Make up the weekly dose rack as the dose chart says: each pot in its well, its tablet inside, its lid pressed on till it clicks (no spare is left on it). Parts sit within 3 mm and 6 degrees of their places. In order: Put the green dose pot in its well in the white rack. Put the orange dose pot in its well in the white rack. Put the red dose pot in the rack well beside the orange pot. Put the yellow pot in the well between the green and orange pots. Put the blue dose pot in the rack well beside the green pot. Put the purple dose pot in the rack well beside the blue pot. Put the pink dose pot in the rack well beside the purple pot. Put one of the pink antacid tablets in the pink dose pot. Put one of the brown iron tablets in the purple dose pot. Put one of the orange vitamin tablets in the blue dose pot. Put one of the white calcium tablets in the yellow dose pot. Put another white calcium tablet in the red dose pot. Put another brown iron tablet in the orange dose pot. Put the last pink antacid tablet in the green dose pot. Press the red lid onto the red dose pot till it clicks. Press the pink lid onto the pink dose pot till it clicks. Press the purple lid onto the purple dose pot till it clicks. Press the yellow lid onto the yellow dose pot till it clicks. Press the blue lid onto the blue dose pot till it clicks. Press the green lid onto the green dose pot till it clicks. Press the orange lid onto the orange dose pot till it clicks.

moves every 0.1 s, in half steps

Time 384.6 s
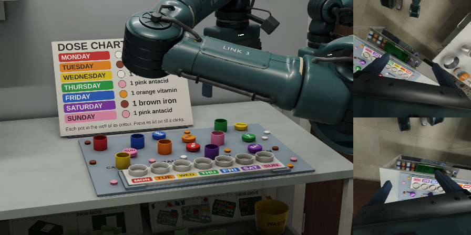C518 R587603584500600501421501439110e657557607 L530583535500600500421500438110e494546472

hold
B501500497
B505500488
B509500476
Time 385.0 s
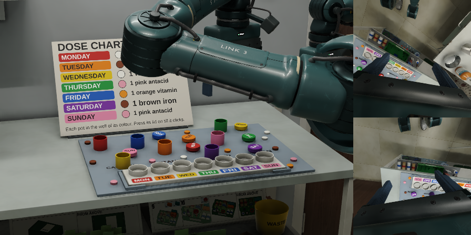C518 R588603585500600501420501440110e658557607 L530583536500600500421500439110e493546474

B514500464
B518500453
B522500444
B525500437
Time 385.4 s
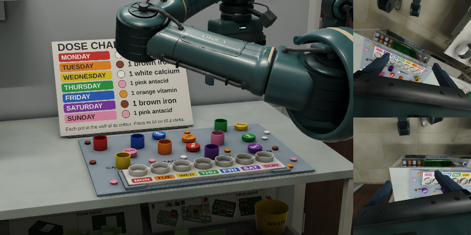C518 R599603596500600501411501454110e670557607 L534583557500600500412500453110e489546497

B527500430
B528500425
B529499423
B530499423
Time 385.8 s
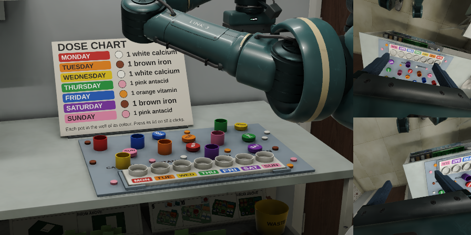C518 R618603608501600501403501475110e689557604 L546583586500600500404500474110e488546536

B530499424
B528500427
B526500432
B523500439
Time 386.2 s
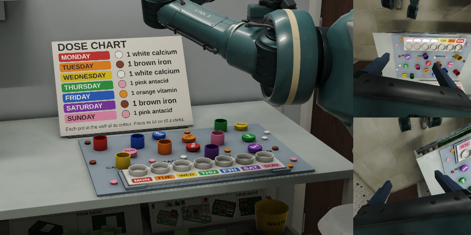C518 R637603616501600501400501496110e706557596 L562583609500600500400500495110e495546575

B520500448
B516500458
B512500468
B507500480
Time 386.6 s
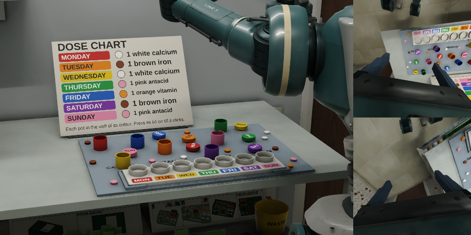C518 R649603619501600500400501508110e716557590 L573583621500600500400500507110e504546597

B503500492
hold
hold
L501500502 B500500499
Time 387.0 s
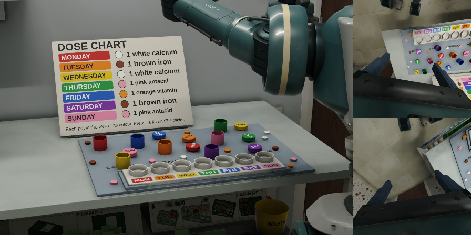C518 R650603619501600500400501509110e717557589 L574583621500600500400500507110e505546599

L502502511499496498500
L502506527498490497500
L502510543499484494500
L501516560498480492500
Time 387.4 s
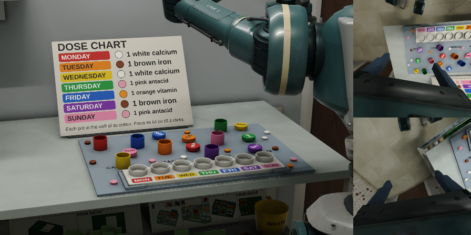C518 R650603619501600500400501509110e717557589 L575584628503600499400503499110e506547600

L497524576498474492500
L489532591498468492500
L481542600498464492500
L469552603499460494500
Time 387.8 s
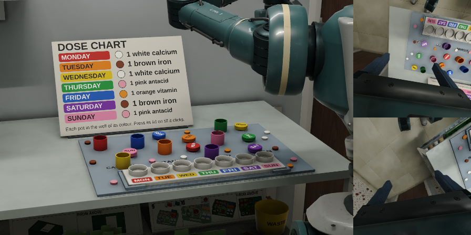C518 R650603619501600500400501509110e717557589 L572592648509600497404509474110e509551603

L455562604501458497500
L443570600500458500500e515536514
L433574590500460504500e513536511
L425576578500462507500e512538509
